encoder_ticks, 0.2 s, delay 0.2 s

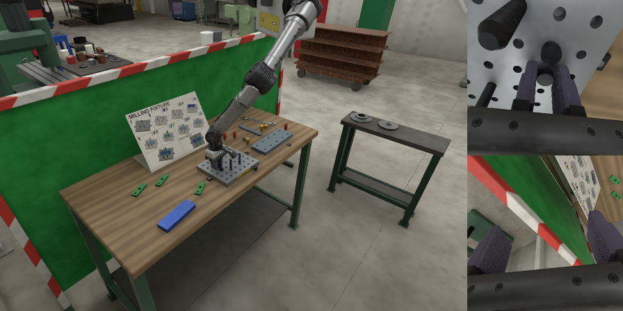R joints 92 34 -70 100 95 -111 67, 513 -150 1552, 0 0 -100, 0 100 0, 94. L joints 51 25 -114 48 85 -38 -30, 482 286 922, -2 1 -100, 90 44 -1, 22. Torso joints 728. Base. Camera 812 1341 1739, -30 -77 -57, -93 37 -1
3094,2432,1254,3184,3134,789,2815,94,2631,2334,750,2600,3019,1614,1705,22,728,0,0,2048

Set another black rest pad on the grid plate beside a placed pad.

3094,2431,1254,3184,3134,789,2815,94,2635,2339,747,2611,3014,1612,1714,33,728,0,0,2048
